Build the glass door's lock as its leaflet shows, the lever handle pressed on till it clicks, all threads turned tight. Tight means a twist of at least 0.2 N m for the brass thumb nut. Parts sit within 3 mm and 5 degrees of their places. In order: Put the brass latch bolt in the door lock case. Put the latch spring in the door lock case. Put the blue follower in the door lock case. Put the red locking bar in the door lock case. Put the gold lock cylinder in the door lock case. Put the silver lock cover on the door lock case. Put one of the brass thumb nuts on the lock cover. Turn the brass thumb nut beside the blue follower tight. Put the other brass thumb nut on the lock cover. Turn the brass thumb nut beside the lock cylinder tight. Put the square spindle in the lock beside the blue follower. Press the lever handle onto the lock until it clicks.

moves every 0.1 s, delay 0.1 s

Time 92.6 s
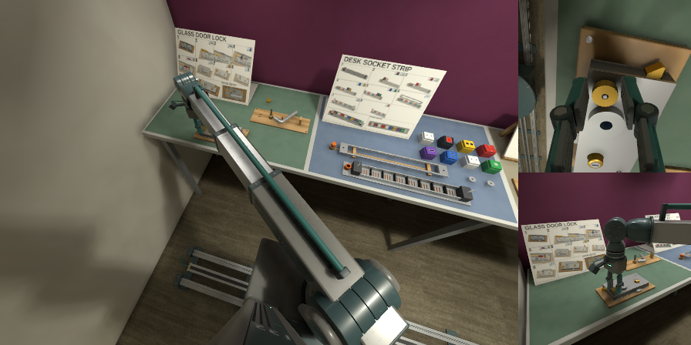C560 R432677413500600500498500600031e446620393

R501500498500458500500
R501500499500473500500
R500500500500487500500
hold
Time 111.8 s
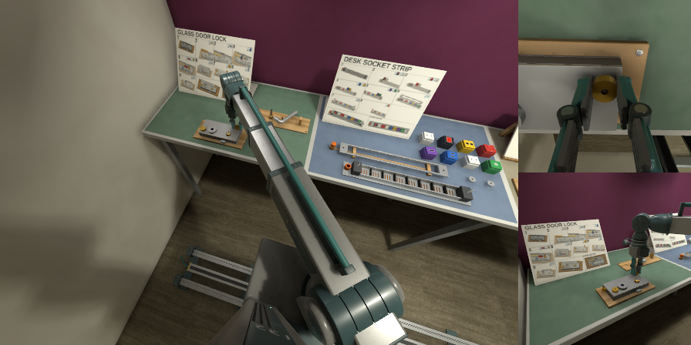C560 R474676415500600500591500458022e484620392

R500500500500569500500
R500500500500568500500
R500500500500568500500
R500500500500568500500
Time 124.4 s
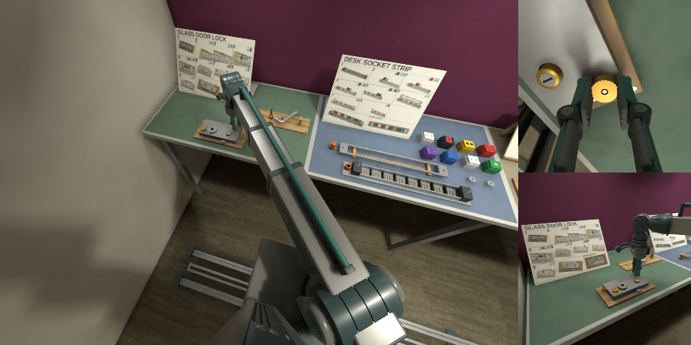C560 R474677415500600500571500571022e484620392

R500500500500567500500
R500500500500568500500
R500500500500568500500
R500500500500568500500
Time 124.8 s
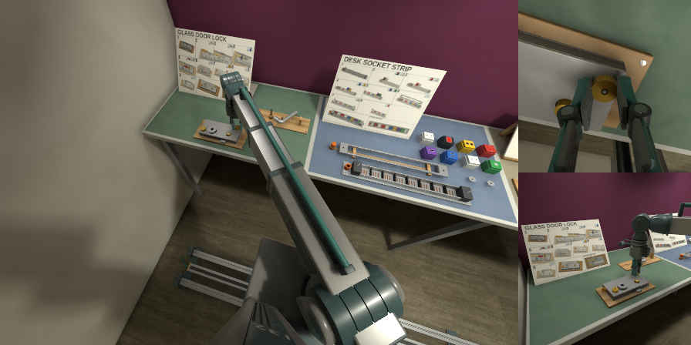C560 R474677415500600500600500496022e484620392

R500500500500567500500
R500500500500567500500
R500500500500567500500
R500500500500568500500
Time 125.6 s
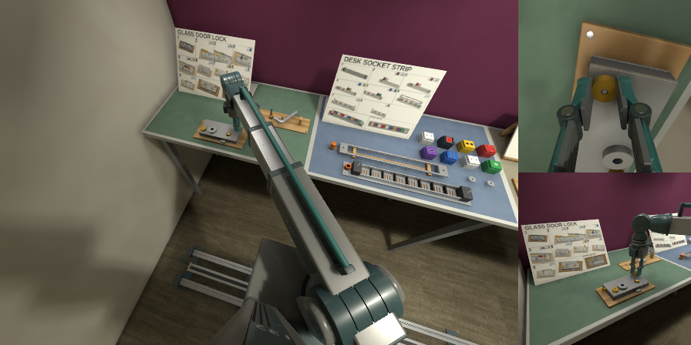C560 R474677415500600500487500401022e484620392

R500500500500560500500
R500500500500551500500
R500500500500533500500
R500500500500517500500
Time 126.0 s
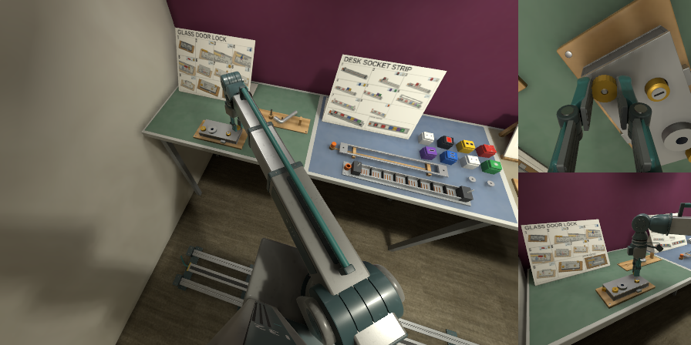C560 R474677415500600500426500433022e484620392

hold
hold
hold
R500500500500499500510
R500500500500498500509
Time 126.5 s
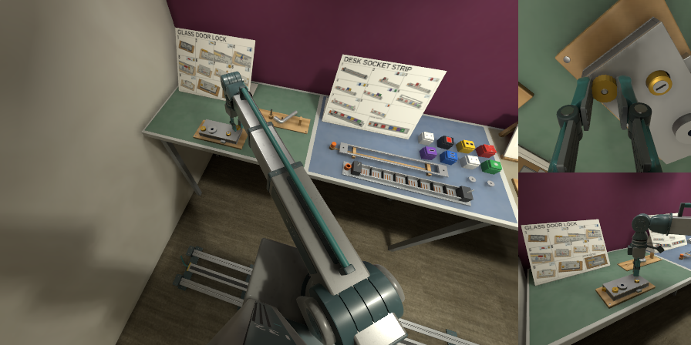C560 R474677415500600500420500440022e484620392

R500500500500496500500
R500500500500492500500
R500500500500482500500
R500500500500469500500
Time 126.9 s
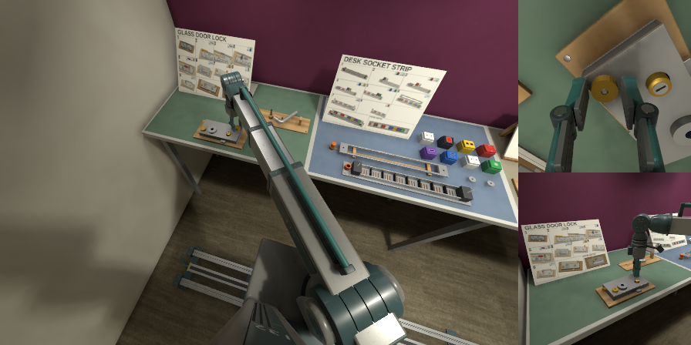C560 R474677415500600500425500434031e484620392

R500500500500455500500
R500500500500443500500
R500500500500437500500
R500500500500434500500
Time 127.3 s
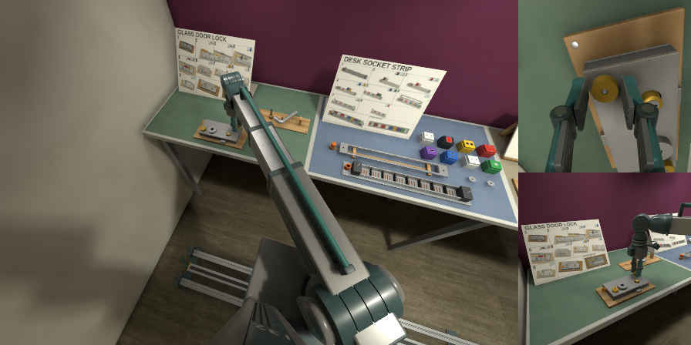C560 R474677415500600500472500404031e484620392

R500500500500434500500
R500500500500434500500
R500500500500434500500
R500500500500433500500
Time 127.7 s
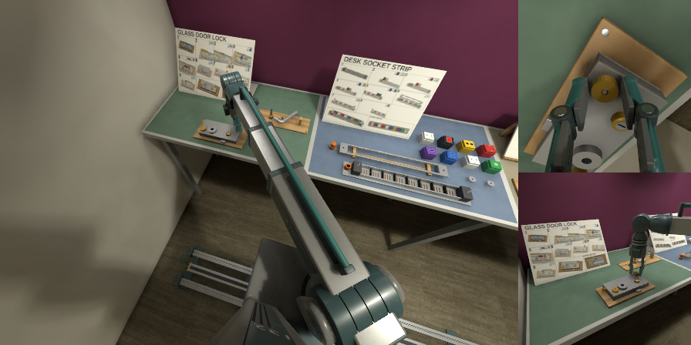C560 R474677415500600500550500414031e484620392

R500500500500433500500
R500500500500433500500
R500500500500434500500
R500500500500434500500
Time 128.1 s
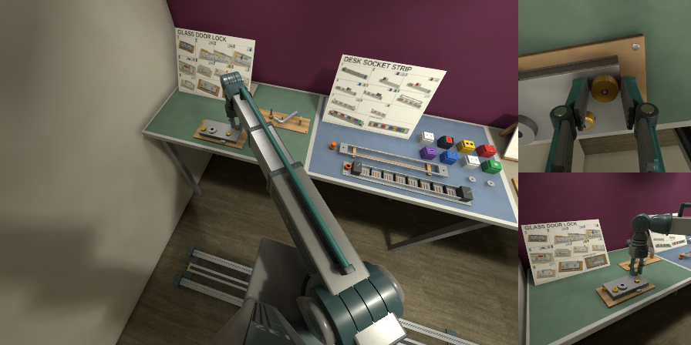C560 R474677415500600500598500478031e484620392

R500500500500434500500
R500500500500434500500
R500500500500434500500
R500500500500433500500
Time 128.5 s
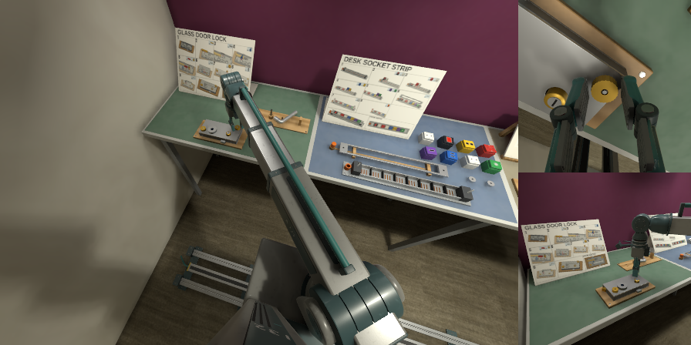C560 R474677415500600500583500556031e484620392

R500500500500433500500
R500500500500433500500
R500500500500434500500
R500500500500434500500
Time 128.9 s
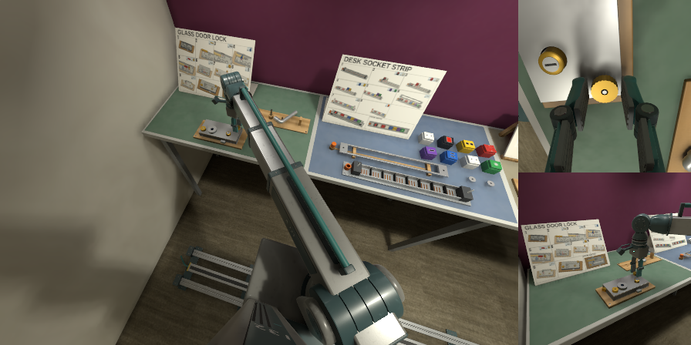C560 R474677415500600500526500597031e484620392

R500500500500434500500
R500500500500434500500
R500500500500433500500
R500500500500434500500
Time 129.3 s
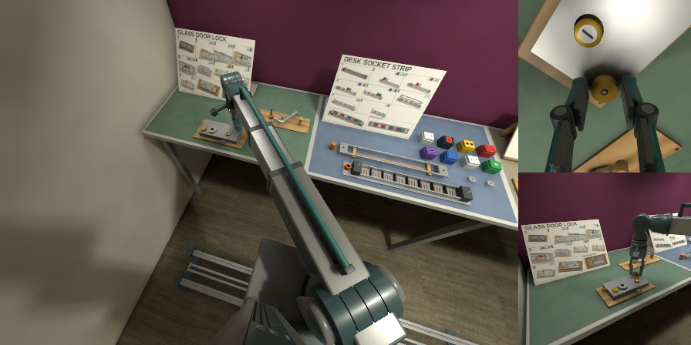C560 R474677415500600500447500585031e484620392

R500500500500440500500
R500500500500450500500
R500500500500468500500
R500500500500484500500
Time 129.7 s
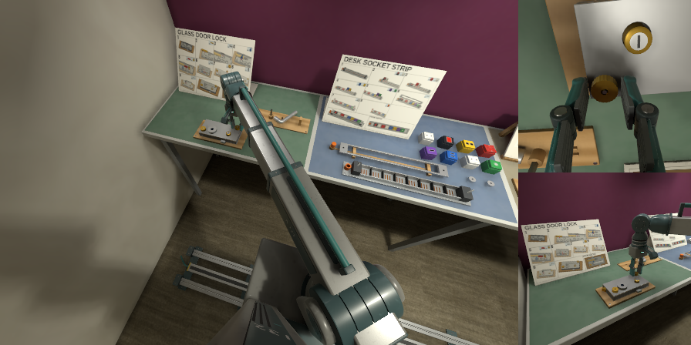C560 R474677415500600500404500527031e484620392

hold
hold
hold
R500500500500501500469
hold
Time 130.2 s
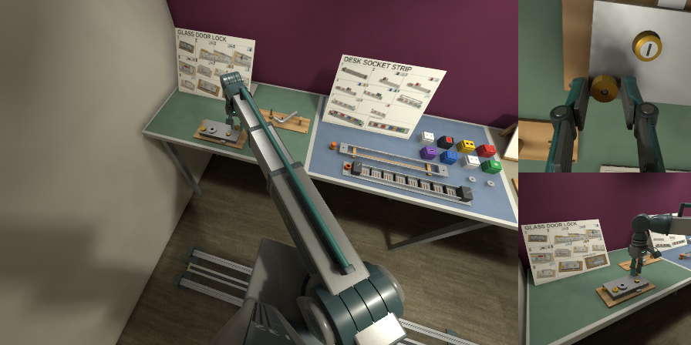C560 R474677415500600500401500513031e484620392

R500500500500502500500
R500500500500504500500
R500500500500514500500
R500500500500526500500
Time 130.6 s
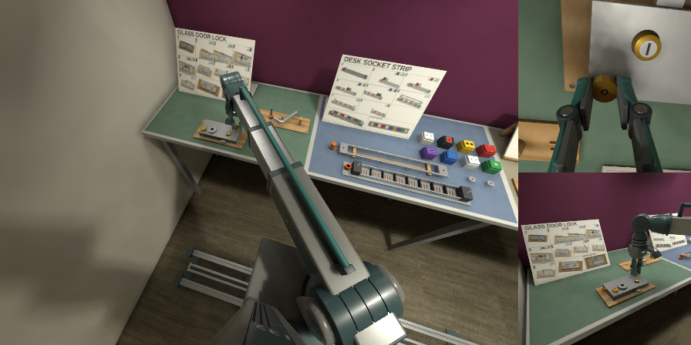C560 R474677415500600500401500516023e484620392

R500500500500543500500
R500500500500556500500
R500500500500564500500
R500500500500567500500
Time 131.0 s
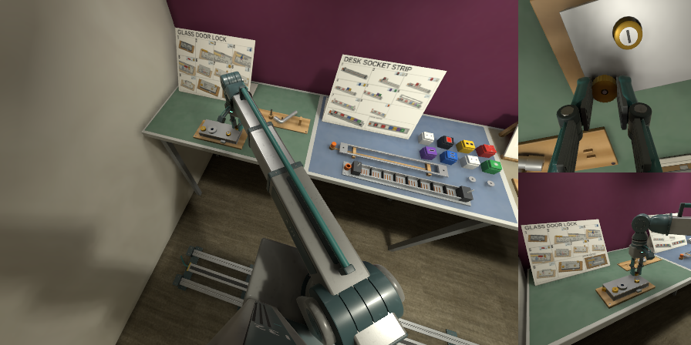C560 R474677415500600500424500565022e484620392

R500500500500568500500
R500500500500568500500
R500500500500568500500
R500500500500568500500
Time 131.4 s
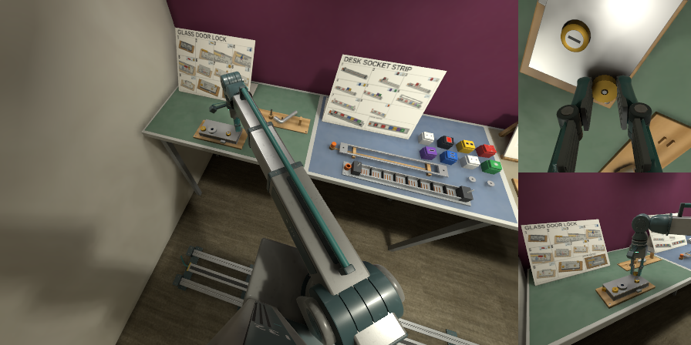C560 R474677415500600500487500599022e484620392

R500500500500568500500
R500500500500569500500
R500500500500569500500
R500500500500568500500
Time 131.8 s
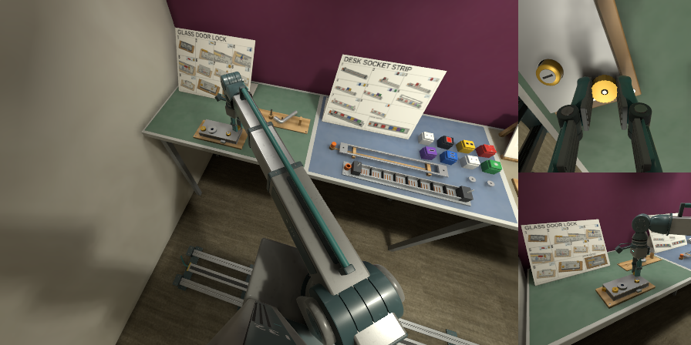C560 R474677415500600500573500569022e484620392

R500500500500568500500
R500500500500568500500
R500500500500568500500
R500500500500568500500
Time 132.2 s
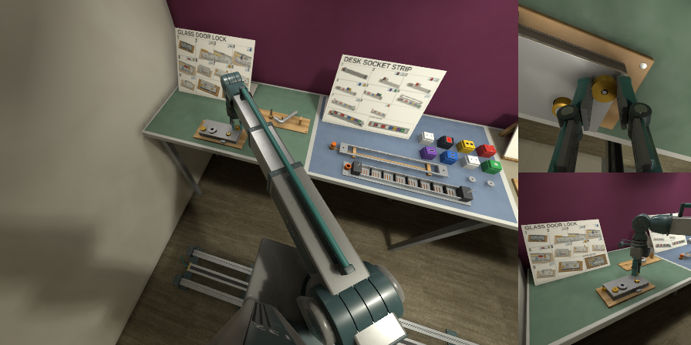C560 R474677415500600500600500492022e484620392

R500500500500568500500
R500500500500569500500
R500500500500569500500
R500500500500568500500
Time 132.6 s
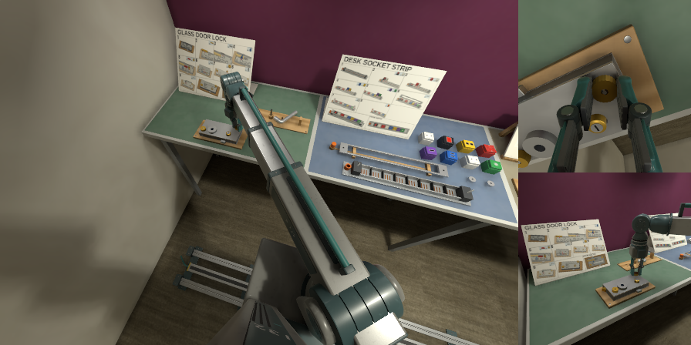C560 R474677415500600500560500420022e484620392

R500500500500568500500
R500500500500566500500
R500500500500554500500
R500500500500540500500
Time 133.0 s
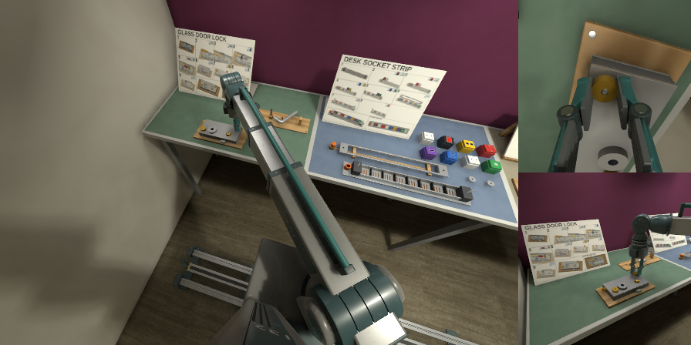C560 R474677415500600500492500400022e484620392

R500500500500526500500
R500500500500517500500
hold
R500500500500505500500
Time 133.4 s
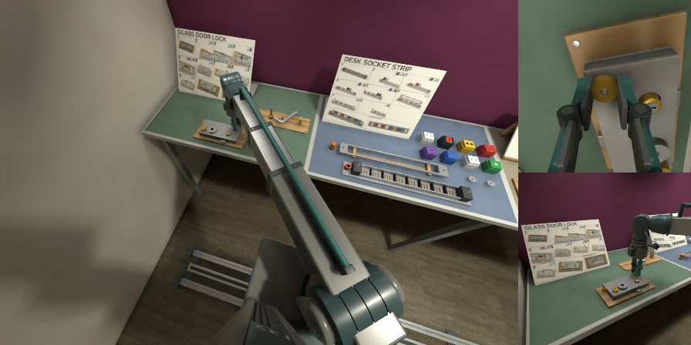C560 R474677415500600500454500411022e484620392

hold
hold
hold
R500500500500501500511
hold
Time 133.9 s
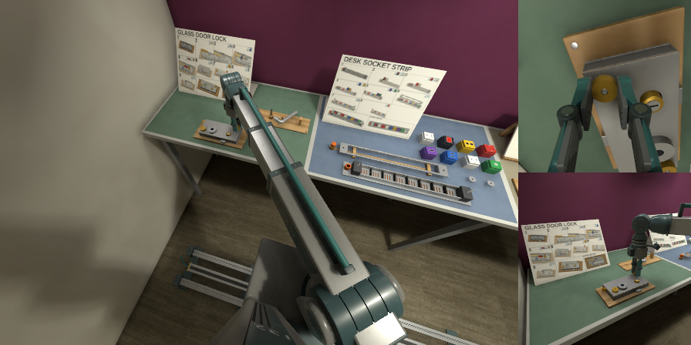C560 R474677415500600500453500412022e484620392

hold
hold
hold
hold
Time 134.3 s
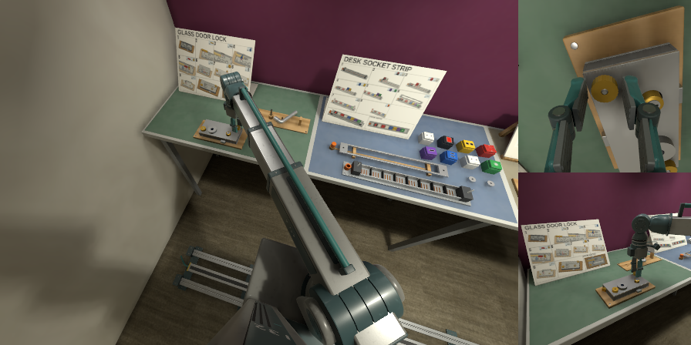C560 R474677415500600500452500412034e484620392

R500495500
R500487500
R504474502
R511462506500498500500
R523459514500496500500
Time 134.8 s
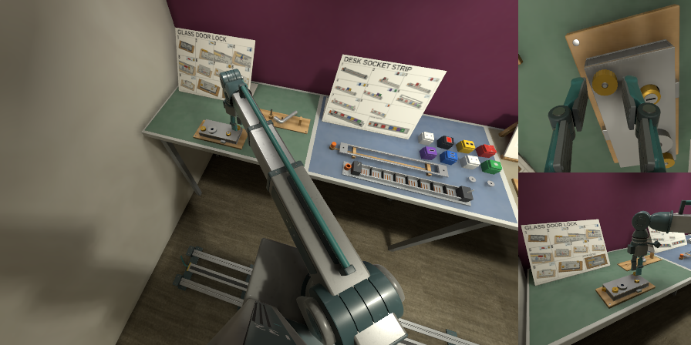C560 R475671415500600500452500412034e485613393

R537465524500494500500
R549478532500493500500
R555490536500492500500
R557497537500492500500
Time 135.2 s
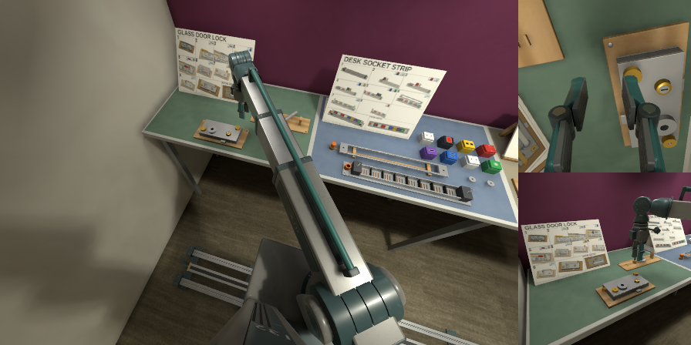C560 R488660424500600500458500409034e498605402

R557500537500491500500
R554502534500492500500
R548503530500493500500
R536506522500495499500
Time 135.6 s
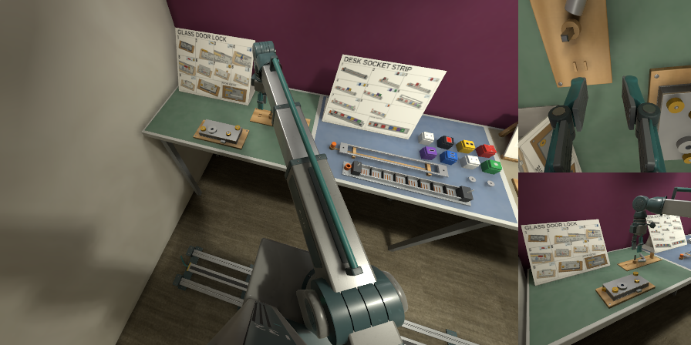C560 R508660437499600500468500405034e515605414

R520509513500497499500
R508510505
hold
hold
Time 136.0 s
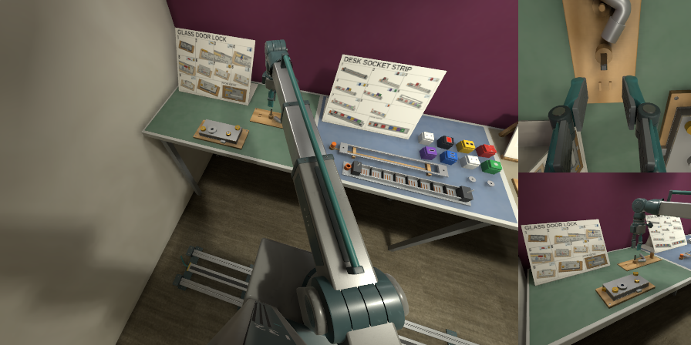C560 R515662441500600500472500404034e519607417

R500500500
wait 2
R500508500500500500491
R500517500
R500527500
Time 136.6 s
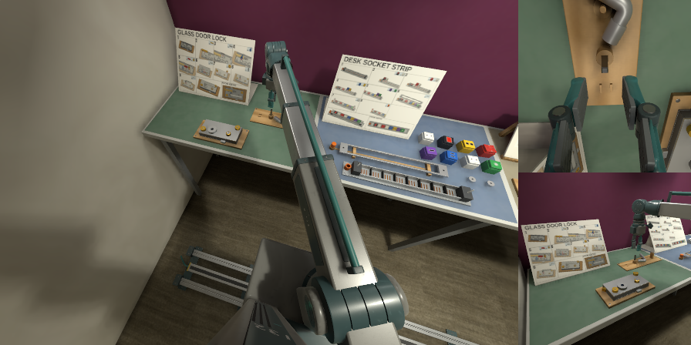C560 R515663441500600500472500404034e519608417

R500532500
R500528500
R500520500
hold
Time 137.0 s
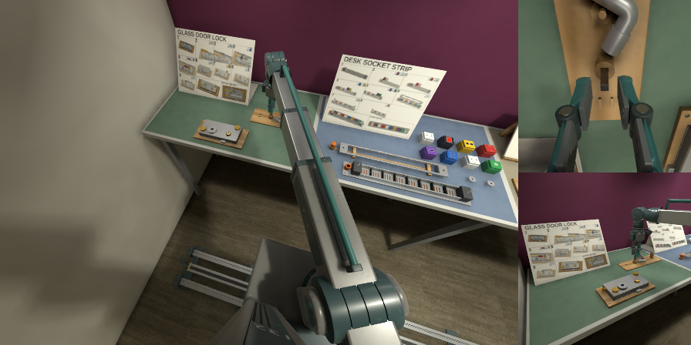C560 R515674441500600500472500404025e519619417

R500504500
hold
hold
R500500500500500500476
hold
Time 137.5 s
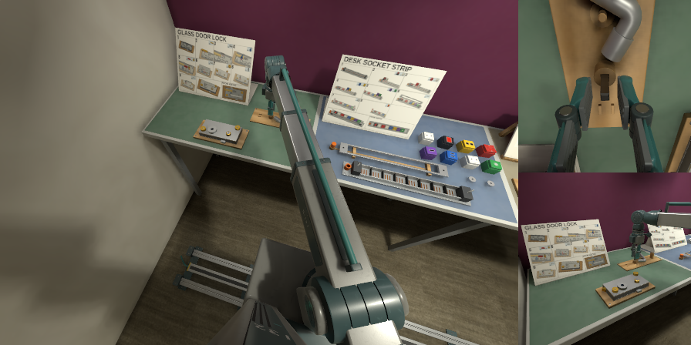C560 R515676441500600500472500404025e519620417

hold
hold
hold
hold
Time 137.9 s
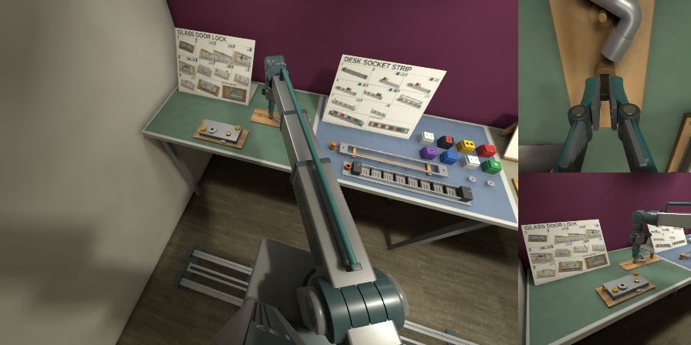C560 R515676441500600500472500404007e519620417

R500497500
R500491500
R500486500
R500483500
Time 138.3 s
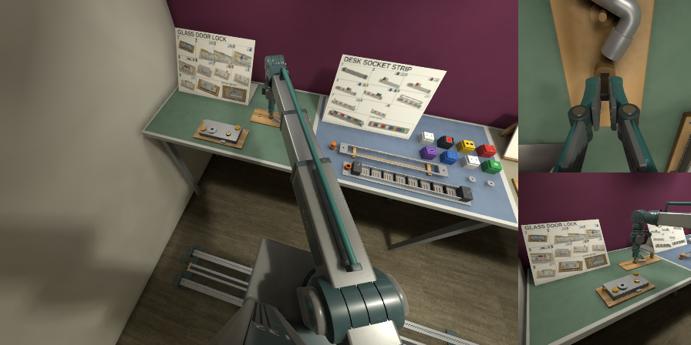C560 R515675441500600500472500404007e519619417

R498479499
R494473498
R483469493
R467469487
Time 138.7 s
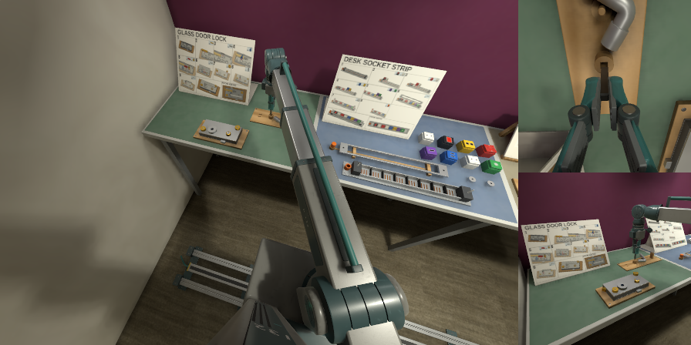C560 R514666441500600500472500404007e517609416

R452476481
R443486477
R439494475
R437499475
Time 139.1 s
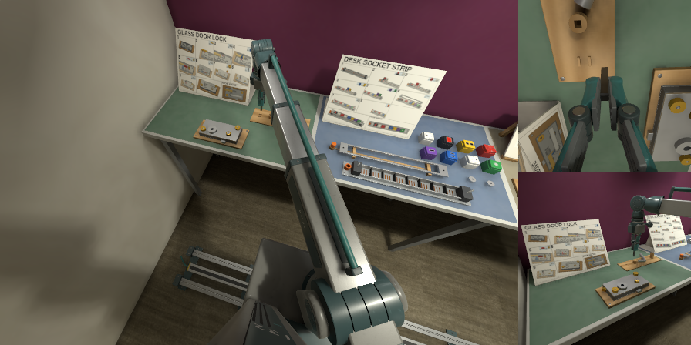C560 R497659434501600500472500404007e501604409

R437500475
R437500474
R437500474
R437500474
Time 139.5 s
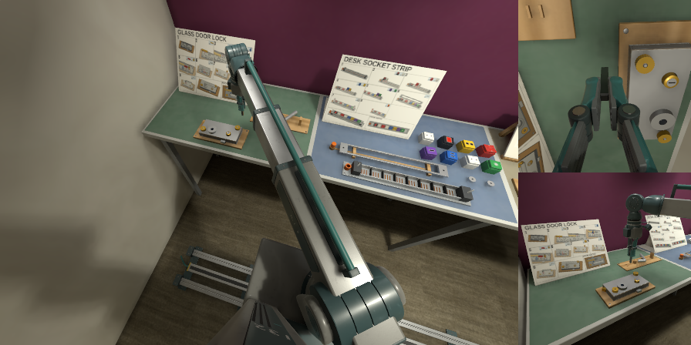C560 R475658425501600500471500404007e481604401

R437501475
R439502476
R447506479
R461512484
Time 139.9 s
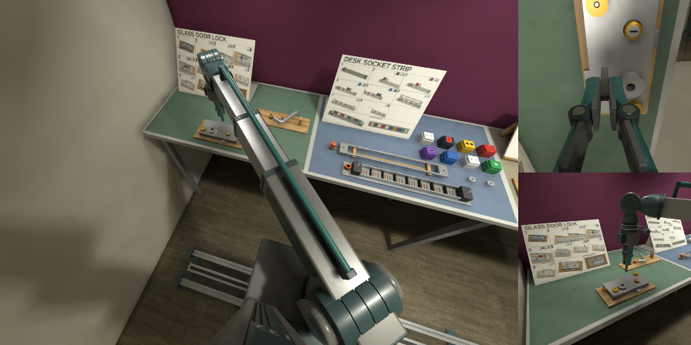C560 R452659416501600500471500404007e462605394

R476515490
R489514496
R496509499
hold
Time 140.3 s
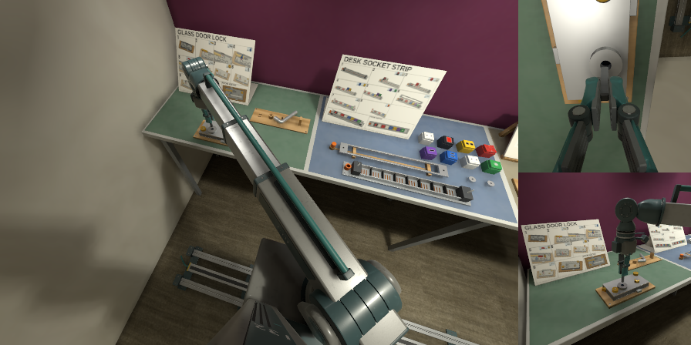C560 R444664413500600500472500404007e457609392

hold
hold
R501501500500501500500
R501503500
R500507500
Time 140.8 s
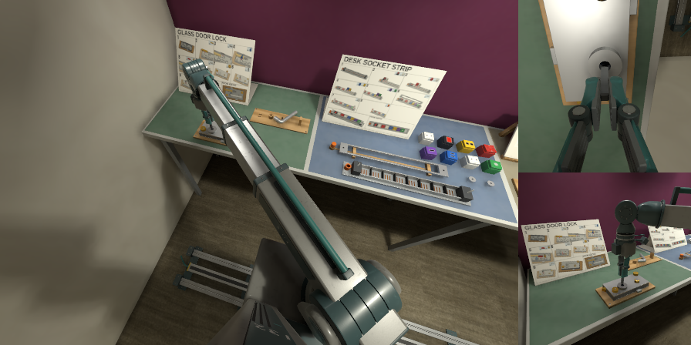C560 R444664413500600500471500404007e457609392

R500512500
R500515500
R500515500
R500514500
